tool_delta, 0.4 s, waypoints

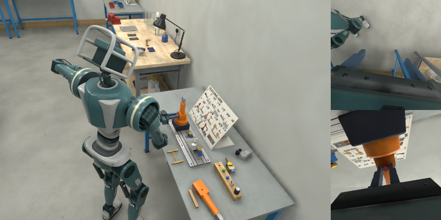R 130 1060 1280, 95 0 31, -31 0 95, 18. L -379 1026 1370, 0 100 0, -16 0 99, 110. Base. Camera 1956, 3 62 78, 100 -5 0

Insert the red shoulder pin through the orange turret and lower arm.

R500501504500500501483 L500500501 B500500500
